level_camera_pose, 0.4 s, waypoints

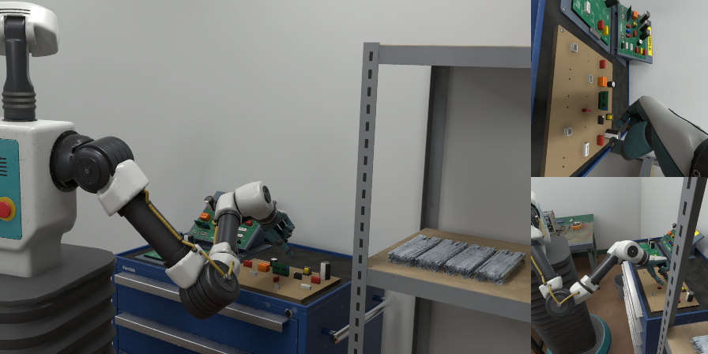R 72 499 1684, 61 79 8, -15 1 99, 11, tips 15 29 124, 15 66 126, 6 43 74, -10 40 66, -21 39 60. Base. Camera 590, 0 18 98, 100 -3 0
R518625671561579508485501599011t500500500i500500500m500500500r500500500l500500500 B500500500

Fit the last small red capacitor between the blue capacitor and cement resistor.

R512629674560569541442502582011m500500499
